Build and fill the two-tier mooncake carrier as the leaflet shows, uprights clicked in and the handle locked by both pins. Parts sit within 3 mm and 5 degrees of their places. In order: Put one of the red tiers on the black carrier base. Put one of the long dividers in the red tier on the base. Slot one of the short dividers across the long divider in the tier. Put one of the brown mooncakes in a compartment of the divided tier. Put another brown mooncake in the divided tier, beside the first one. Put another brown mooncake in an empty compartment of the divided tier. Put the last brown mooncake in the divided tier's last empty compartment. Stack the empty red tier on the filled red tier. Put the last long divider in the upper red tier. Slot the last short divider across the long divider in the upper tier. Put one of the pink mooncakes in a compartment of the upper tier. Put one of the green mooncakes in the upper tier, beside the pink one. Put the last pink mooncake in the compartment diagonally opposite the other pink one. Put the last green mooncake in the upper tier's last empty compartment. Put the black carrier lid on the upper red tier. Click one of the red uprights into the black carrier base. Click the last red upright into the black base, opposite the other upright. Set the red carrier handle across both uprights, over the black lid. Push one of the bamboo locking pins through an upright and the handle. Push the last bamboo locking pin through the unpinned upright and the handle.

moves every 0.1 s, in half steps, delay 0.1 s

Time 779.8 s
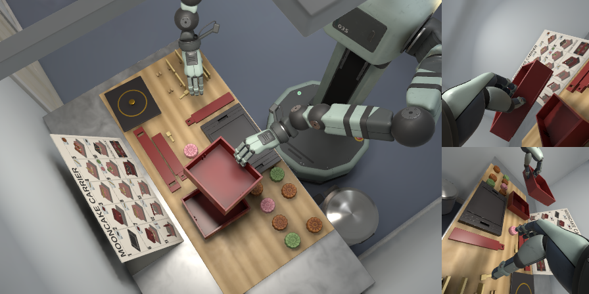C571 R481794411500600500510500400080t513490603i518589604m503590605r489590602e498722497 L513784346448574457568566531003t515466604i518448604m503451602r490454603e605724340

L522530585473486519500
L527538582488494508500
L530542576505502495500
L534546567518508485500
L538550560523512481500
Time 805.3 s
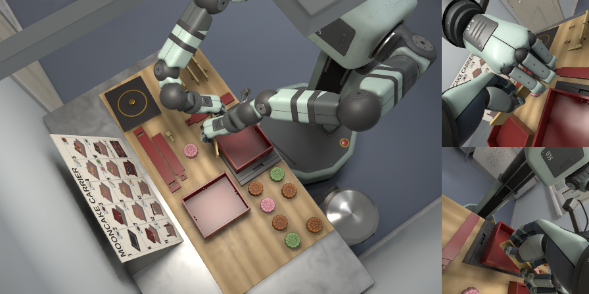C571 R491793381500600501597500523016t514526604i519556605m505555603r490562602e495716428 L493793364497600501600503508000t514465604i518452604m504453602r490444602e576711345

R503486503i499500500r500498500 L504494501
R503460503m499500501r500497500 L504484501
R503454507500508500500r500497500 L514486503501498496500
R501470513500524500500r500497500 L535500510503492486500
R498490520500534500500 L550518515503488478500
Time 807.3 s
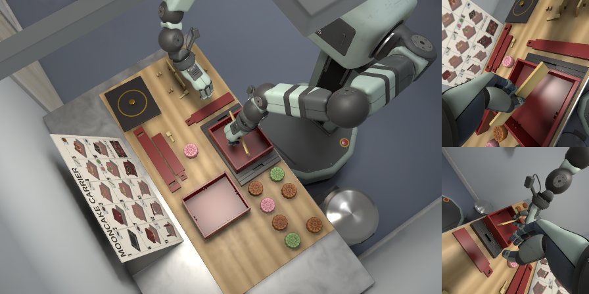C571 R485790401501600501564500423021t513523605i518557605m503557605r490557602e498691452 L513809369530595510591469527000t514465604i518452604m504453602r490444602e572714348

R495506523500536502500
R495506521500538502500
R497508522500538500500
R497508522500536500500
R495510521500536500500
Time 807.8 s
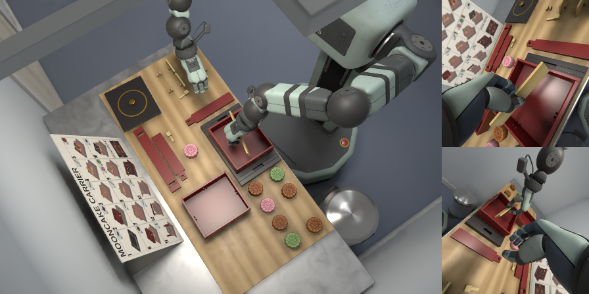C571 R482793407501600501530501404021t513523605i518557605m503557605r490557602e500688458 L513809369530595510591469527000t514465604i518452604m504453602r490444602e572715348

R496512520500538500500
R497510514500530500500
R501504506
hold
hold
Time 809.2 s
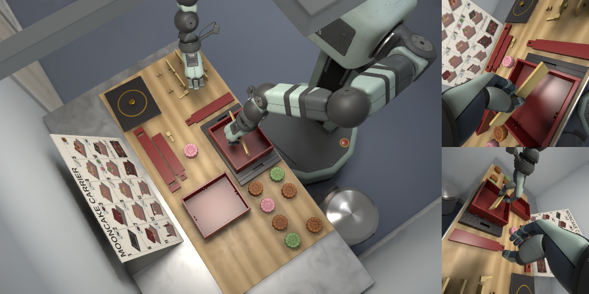C571 R481795410501600501510501400021t513523605i518557605m503557605r490557602e500687460 L513809368530595509591469527000t514465604i518452604m504453602r490444602e572715348

L506510491515502495500
L506512493511502496500
L505512497504500499500
L504510501500498500500
L503510503500494500500
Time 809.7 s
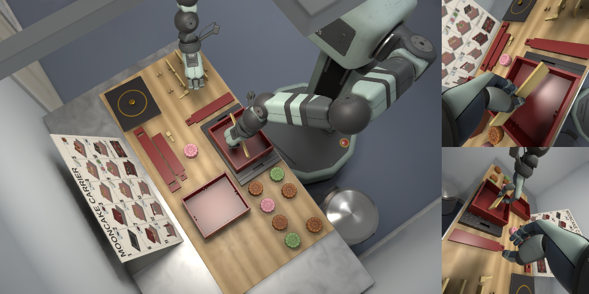C571 R481795410501600501510501401021t513523605i518557605m503557605r490557602e500687460 L513812367532593517590464524000t514465604i518452604m504453602r490444602e573718346

L504508501500484500500
L504506499500474500500
L504506499500470502500
L504508499500474502500
L504508501500484500500
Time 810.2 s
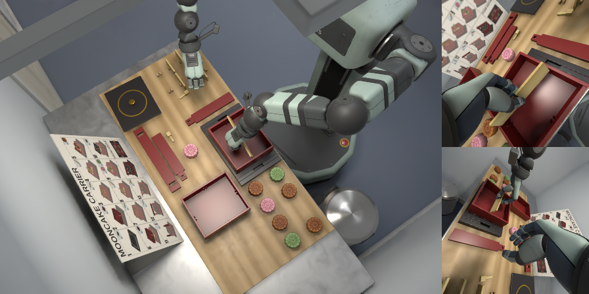C571 R481795410501600501510501400021t513523605i518557605m503557605r490557602e500687460 L513814367528593522584465541000t514465604i518452604m504453602r490444602e572720346

L502508500
L502508498
L502506498
L498502498
L498502498498500502500
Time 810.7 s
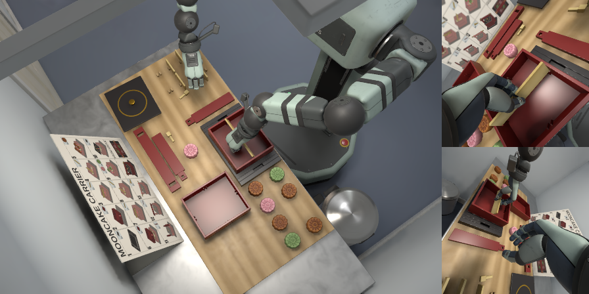C571 R481795410501600501510501400021t513523605i518557605m503557605r490557602e500687460 L513817367527593524582465545000t514465604i518452604m504453602r490444602e571721346

L502502498492500510500
L506500501487500522500
L509500504484500527500
L511502505482500527500e504508493
L511504505485500523500e501510494
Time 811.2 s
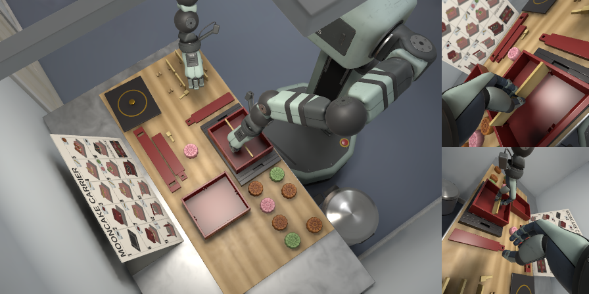C571 R481795410501600501510501400021t513523605i518557605m503557605r490557602e500687460 L513817367512598513586483547000t514465604i518452604m504453602r490444602e572721345

L509504504490500518500
L505502503
hold
hold
L502508498503500503500
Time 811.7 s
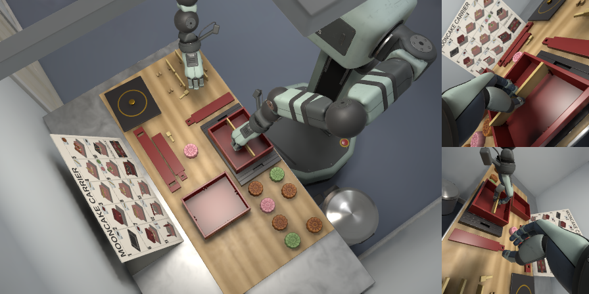C571 R481795410501600501510501400021t513523605i518557605m503557605r490557602e500687460 L514818368502600507588495548000t514465604i518452604m504453602r490444602e572722345

L503514497507500504500
L503516497
L502514498
L504512501
L504508501
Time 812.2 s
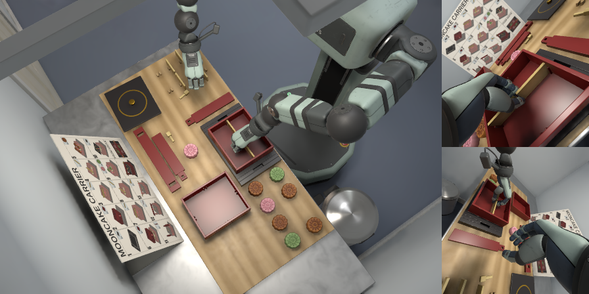C571 R481795410501600501510501400021t513523605i518557605m503557605r490557602e500687460 L514822367500599510588495548000t514465604i518452604m504453601r490444602e572725343

L502504500
hold
hold
hold
Lt501488495i499506498m500504498
Lt500496498i500502499m500501499
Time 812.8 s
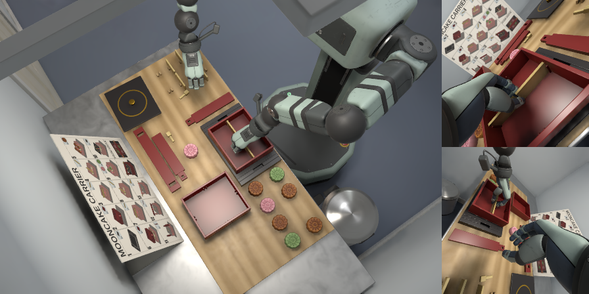C571 R481795410501600501510501400021t513523605i518557605m503557605r490557602e500687460 L514823367500599510588495548001t514466604i518452604m504453601r490444602e572725343

Lt500501500i500499500m500499500
Lr500499500
Li500499500m500499500r500498500
Lt500501500i500499500m500499500
Lt500502500i500497500m500497500r500497500
Lr500498500
Lt500503500m500497501r501500500
Lt499506500i500498501m500497503r500502500
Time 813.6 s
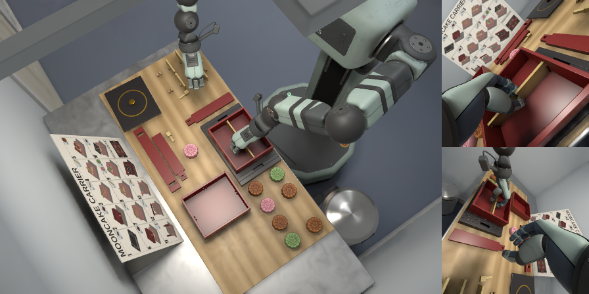C571 R481795410501600501510501400021t513523605i518557605m503557605r490557602e500687460 L514823367500599510588495548007t514469604i518448604m504449601r490441602e572726343

Lm500497503r500503500
hold
Lr500503500
hold
hold
R503508513500512500500t499502500i500498500m500497500r500498500 L504476501
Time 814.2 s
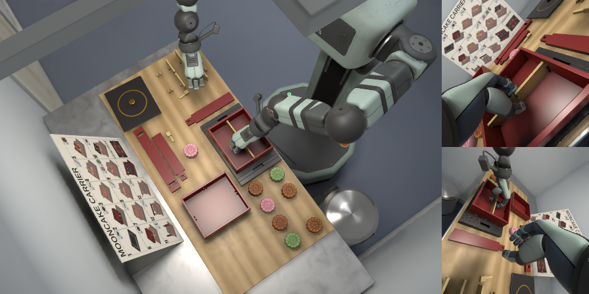C571 R481795410501600501510501400021t513523605i518557605m503557605r490557602e500687460 L514823367500599510588495548015t513474604i518446605m504446604r490445602e572726343

R503520525500526500500t500504499i500499500m500499500 L505452497500504500500m499500501
R503526533500532502500t500510497i500496499m500498499 L512448482498514502500
R504528536500534502500t500501500i500499500m500499500 L522456464498526502500
R505528534500536500500t500503499i500498500 L527462451498534502500
R503528533502536500500t501509497i500495499m500497499 L531464445495536503500e580486454
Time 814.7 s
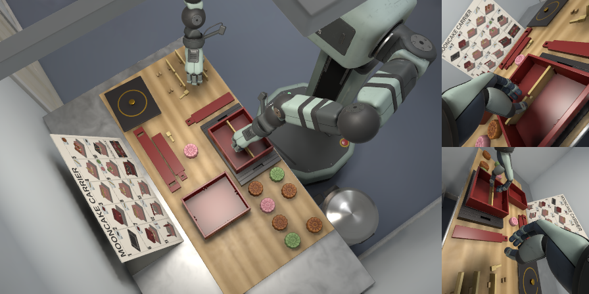C571 R481801418501600500484501401013t513528604i518554605m503555605r490555602e497689463 L516812363501600509593496535016t513474604i518446605m503446605r490446602e584716337

R501530533502534500500t500497500i500501500m500501500 L531466445495534503500
R502530535500534500500t499494502i500502501m500500501 L530468447496534501500
R502530537500536500500m500501501 L530470447496534501500
R500530537500536500500t500496501 L530468447496534501500
R503530533500534500500 L530470447496534501500
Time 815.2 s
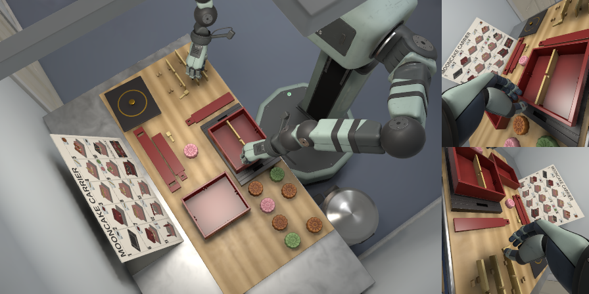C571 R481809427501600501453501412016t512525604i518555605m503554605r490555602e493694464 L524804348502600505600498504016t513474604i518446605m503446605r490446602e604713329

R503530533500534502500 L531472445498534502500
R501532533500534502500 L531472445498534502500
R501532533500534500500 L531472445496534501500
R501532531500534500500 L531474445496534501500
R502530527500532500500 L530476447496534501500
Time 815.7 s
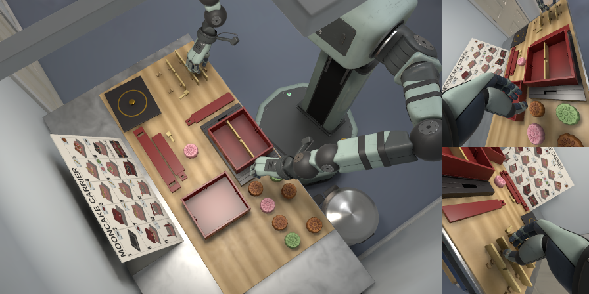C571 R481818435501600500427501432017t513524604i518555606m503554605r490555602e487703462 L532796333501600501596499472016t513474604i518446605m503446605r490446602e615711328

R502518517500518500500 L529480451496532501500
L525486461498526502500e507506497
L515494479498514502500
L505498495
hold
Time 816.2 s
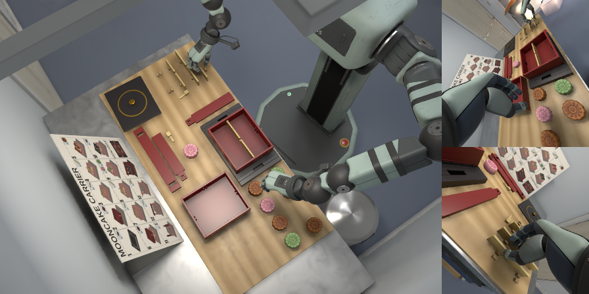C571 R481821438501600500420501441017t513524604i518555606m503554605r490555602e486705461 L538793323500600499587500451016t513474604i518446605m503446605r490446602e618711327

hold
hold
hold
R500500502500502500500 L502500502
R499500504
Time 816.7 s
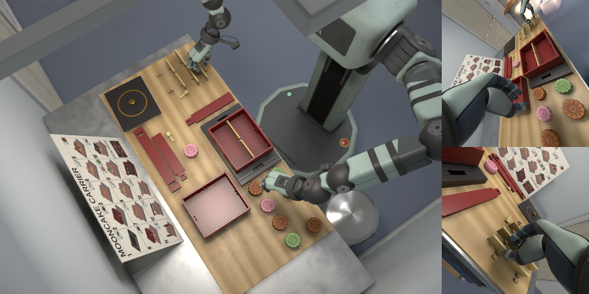C571 R481821438501600500420501441017t513524604i518555606m503554605r490555602e486705460 L538793323500600498587499452016t513474604i518446605m503446605r490446602e618711327

hold
hold
R502500502
hold
R502506502
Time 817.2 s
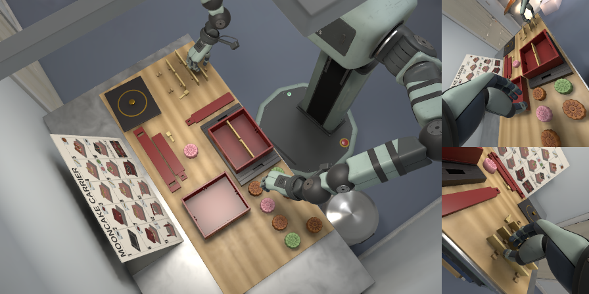C571 R481821438501600501419501441017t513524604i518555606m503554605r490555602e486705461 L538793323500600498587499452016t513474604i518446605m503446605r490446602e618711327

R502520502
R502528502
R502528502
R502524502
R502518502
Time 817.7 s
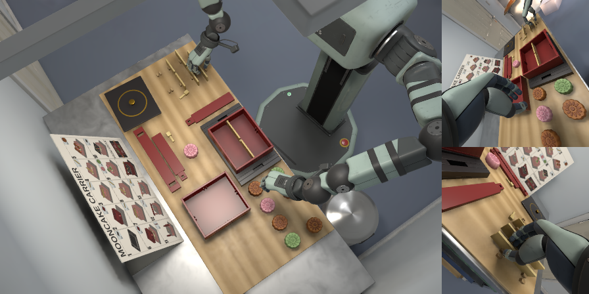C571 R481828438501600501419501441017t513524604i518555606m503554605r490555602e482712460 L537793323500600499587499452016t513474604i518446605m503446605r490446602e618711327

R502510502 L502498502
hold
hold
hold
Rt501510499i500494499
Rt501511499i500492498m500493498
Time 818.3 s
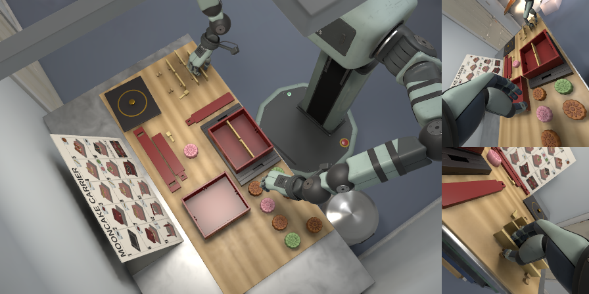C571 R481829438501600500419501441017t513525604i518554605m503554605r490555602e481714460 L537793323500600498587499452016t513474604i518446605m503446605r490446602e618711328

Rt501511498i500492497m500492496
Rt501510498i500492497m500494497
Rt502513496i500492497m500497498
Rt501514496i500492497m500497499
Rt502517493
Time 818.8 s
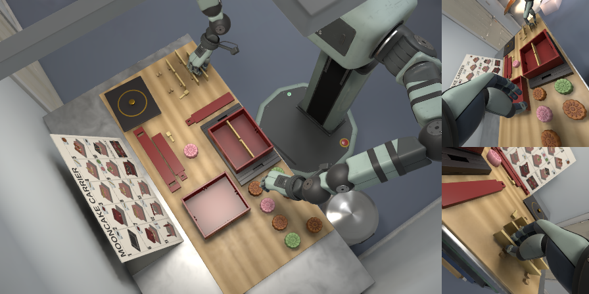C571 R481829438501600501419501441001t514535604i518548604m503548603r490555602e481714460 L537793323500600499587499452016t513474604i518446605m503446605r490446602e618711328

hold
hold
R502482500t501515493i499491496m501496498 L503486503511494498500t499503501i500498501m500498500r500498500
R502464500498500500500 L507470506523486497500
R510458492487502495500 L509462506530482496500t500502500i500499500
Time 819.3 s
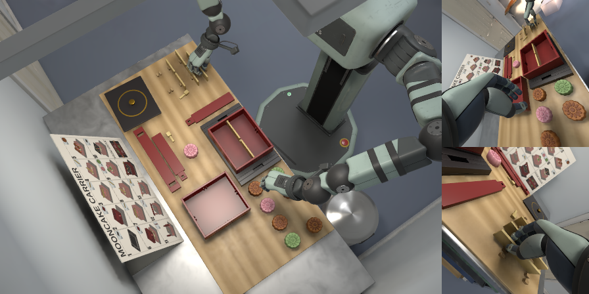C571 R481827438501600500419501441000t514536604i519548604m503549603r490555602e483710461 L538791324501600504589501454018t513476605i518445605m503445605r490445602e619712327

R518462482474502488500 L511462505530482496500
R522466476467504484500 L508462508530482496500
R522468474465504484500 L506462508530480496500
R523468472467504484500 L506462508530480494500
R523470470466504486500 L509464506530482494500
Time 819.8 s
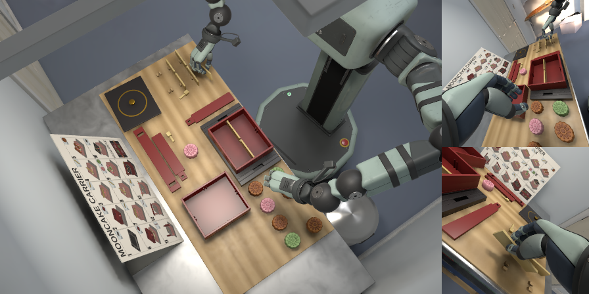C571 R486817431513596475417496444000t513536604i519548604m504549603r490555602e482710480 L540780326501595532596508473020t513477604i518445605m503444605r490444602e625714326

R523470468466504486500 L509464504531482497500
R525470471467504484500 L511464507531480497500
R525470471467504484500 L510464508530480496500
R525472471467504484500 L510462508530482496500
R525472471467504484500 L508464508530482496500
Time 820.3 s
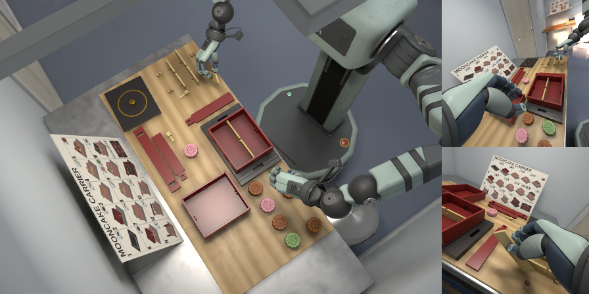C571 R492808421524581446414492450000t513536604i519548604m504549603r490555602e482720494 L542770329497582557599509493020t513477604i518445605m503444605r490444602e632718325

R525472469467504484500 L508464510530482496500
R525474469467504484500 L510464510530480496500
R525474469467504484500 L510464510531480497500
R525472471468504487500 L509468514531482497500
R525472471468504487500 L508472518530482496500
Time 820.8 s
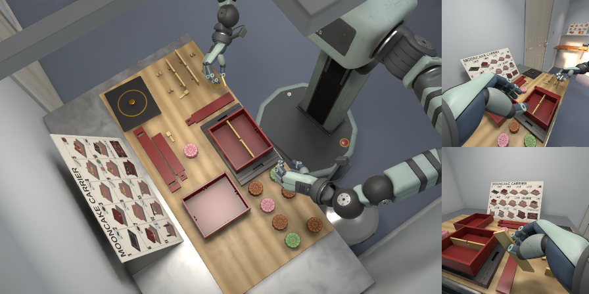C571 R499800412531556423411490456000t513536604i519548604m504549603r490555602e481736502 L543760332487562577599505513020t513477604i518445605m503444605r490444602e641723326

R525474469467504484500 L502490527521486497500
R524474466467504484500 L497506532515492499500
R526474467467504484500e489564450 L497510522508496500500
R528474467467504484500e497572456
R528476467467504484500e502574455
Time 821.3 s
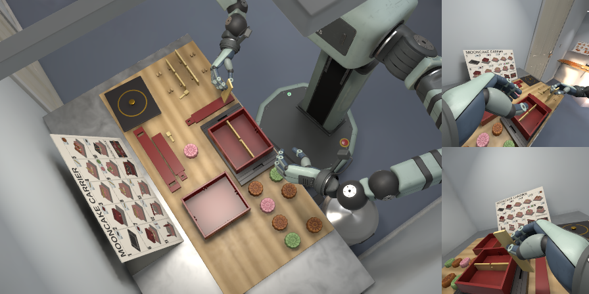C571 R506791401534522408407491464000t513536604i519548604m504549603r490555602e479754492 L543759338481550584598500522020t513477604i518445605m503444605r490444602e644726326

R528476467467504484500e508574457
R528474465467504484500e517578463
R528476465467506484500e525582473
R528476467467504484500e534582477
R528474467468504487500e539578474
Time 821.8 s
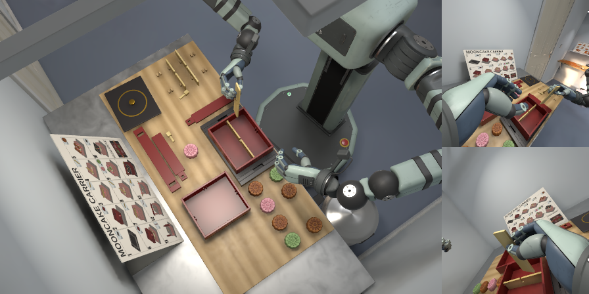C571 R512784392531491405405494470000t513536604i519548604m504549603r490555602e485775483 L543759338481550584598500522020t513477604i518445605m503444605r490444602e645726326

R528474465468504487500e542576468
R527474463467504484500e548572461
R527474463467504484500e551566456
R529472461469504485500e556562451
R537464453478504489500e560556452
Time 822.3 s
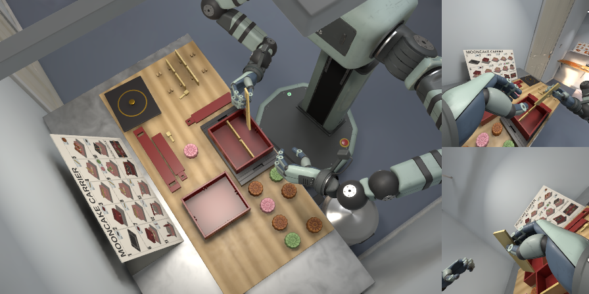C571 R520775381522456413403500475000t513536604i519548604m504549603r490555602e498794473 L543759338481550584598500522020t513477604i518445605m503444605r490444602e644726326

R544454442487502493500e564550451
R547448435e567546447
R551446429e571540440
R551446429e564522426
R548450433e551504419
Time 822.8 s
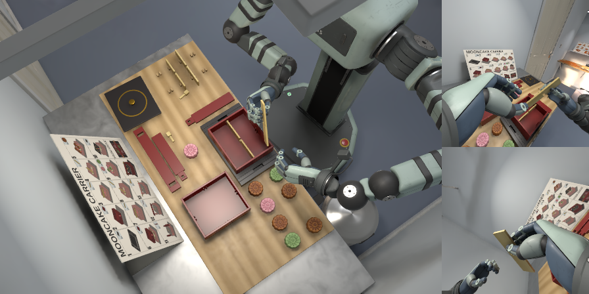C571 R533761362520450416403502476000t513536604i519548604m504549603r490555602e516805456 L543759337481550584598500522020t513477604i518445605m503444605r490444602e644726326

R541460444e538496429
R532474458
R517486479
hold
hold
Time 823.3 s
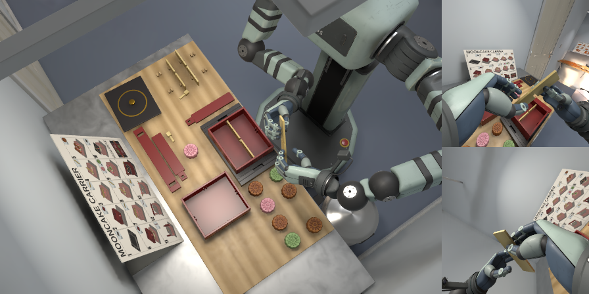C571 R540755352520450416403501476000t513536604i519548604m504549603r490555602e523804445 L543759337481550584598500522020t513477604i518445605m503444605r490444602e644726326

hold
hold
hold
L500494502489504502500
L495490503479508503500
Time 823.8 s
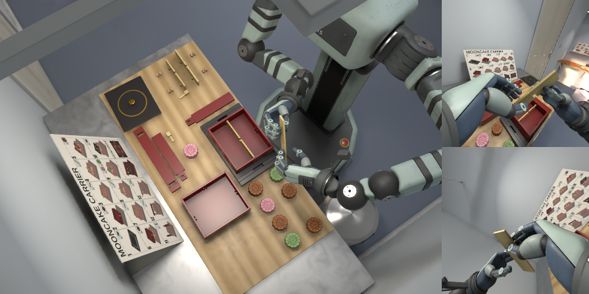C571 R539755352520450416403502476000t513536604i519548604m504549603r490555602e523804445 L543759337481551584598501522020t513477604i518445605m503444605r490444602e644726326

L493488503474508505500
L493492505479508503500
L495500511487506501500
L496510518
L497514522
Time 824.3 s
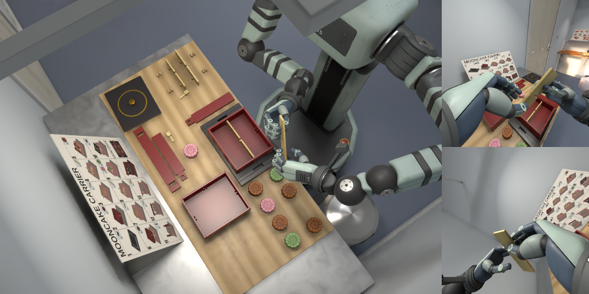C571 R539755352520450416403502476000t513536604i519548604m504549603r490555602e523804445 L542758338485564575599506515020t513477604i518445605m503444605r490444602e642722326

L497514522
R501498504 L498512520
L497508516
L498504510
hold
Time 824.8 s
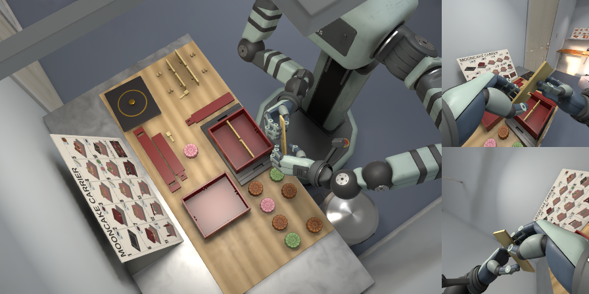C571 R540755352520450416403502476000t513536604i519548604m504549603r490555602e523804445 L541762342485564575599506515020t513477604i518445605m503444605r490444602e642723326

hold
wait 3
L499496504
hold
hold
hold
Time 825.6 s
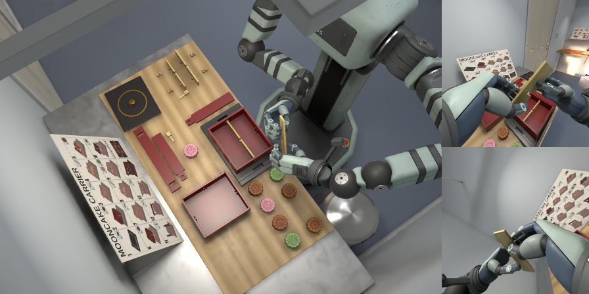C571 R540755352520450416403502476000t513536604i519548604m504549603r490555602e523804445 L541762342485564575599506515020t513477604i518445605m503444605r490444602e642723326

Lt500491500i500505500m500505500
Lt501489499i500508498m501508497
Lt501488498i500508497m501508496
Lt502488497i500508497m500508496
Lt502487496i499508497m500507496
Lt502486495i499508497m500507496
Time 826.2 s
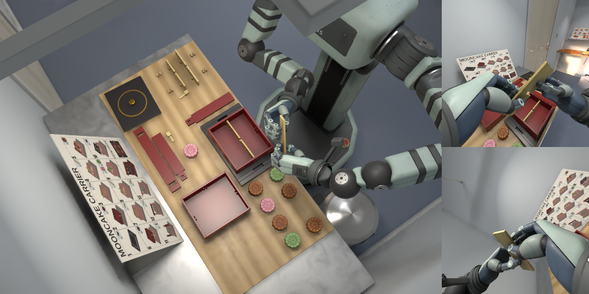C571 R540755352520450416403502476000t513536604i519548604m504549603r490555602e523804445 L541762342485564575599506515001t514466604i518453603m503453602r490444602e642723326

Lt502483494m501507496
Lt501483493
hold
hold
Rt501508497i499495498m500498499
Rt501500500i500499500m500499500
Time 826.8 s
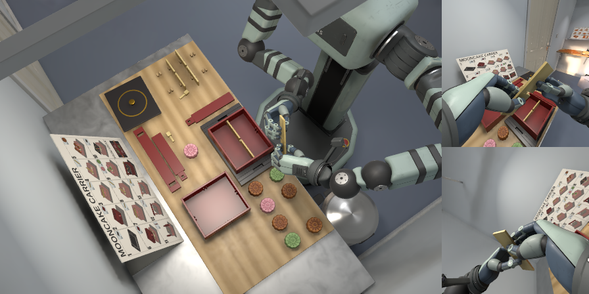C571 R540755352520450416403501476000t513536604i519548604m504549603r490555602e523804445 L541762342485564575599506515000t514466604i518453603m504453602r490444602e642723326

Rt500499500i500501500m500501500r500501500
hold
Rt500500499i500501500m500501500r500502500
Rt500499500i500501500m500501500r500502500
Rt500496500i500504500m500504500r500504500
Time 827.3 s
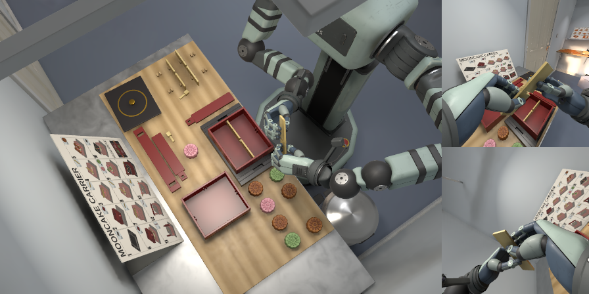C571 R540755352520450416403502476004t513534603i519550604m504551604r490556602e523804445 L541762342485564575599506515000t514466604i518453603m504453602r490444602e642723326

Rr500503500
Rr500501500
Rt500497500r500499500
R497506516t500494501i499502501m500500501r500497500
R492518535r500497500
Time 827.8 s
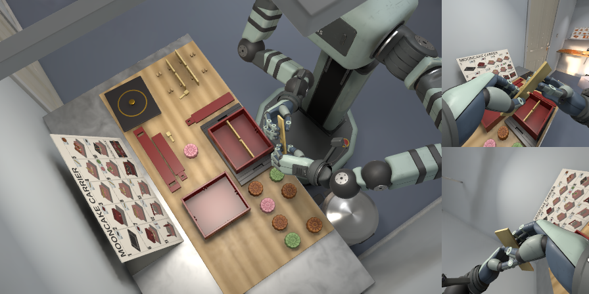C571 R540755352520450416403502476012t513529604i519554604m504555604r490559602e523805446 L541762342485564575599506515000t514466604i518453603m504454602r490444602e641723326

R484524546505496507500i499500501
R476520544513492517500t500498500i499500500
R469514538517488524500
R466514533518486529500t500499500
R464514531518486529500 L502496498
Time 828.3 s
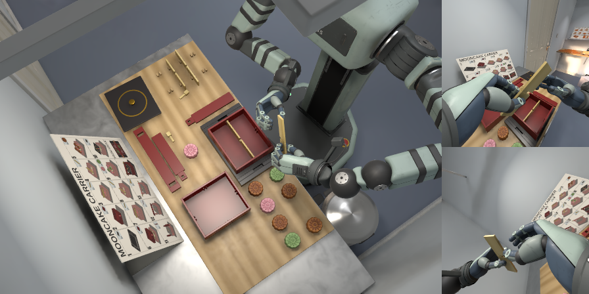C571 R534761362532462413405491469018t513524604i518555605m504555605r490556602e505800461 L541762342485564575599506515000t514466604i518453603m504454602r490444602e641723326

R466512531520486529500e425440571 L504490491e502506498
R468512532520488529500 L495496495494506501500
R466512533520488529500 L481514512482516498500
R464514533519486527500 L466528525474522498500
R462514532519486527500 L460534532474526498500
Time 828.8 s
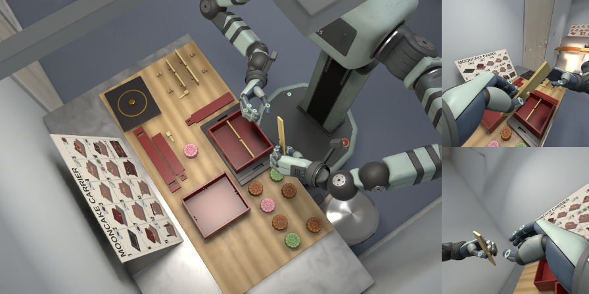C571 R525767371551493414416472453018t513524604i518555605m504555605r490556602e488781481 L537764343492572569600507504000t514466604i518453603m504454602r490444602e634720325

R464512531520486529500 L462538534474526496500
R469512530520486529500 L465538535474526498500
R471512530521486527500 L468538534474526498500
R471512528521488527500 L468540534472524498500
R469512528520488529500 L468540534472524498500
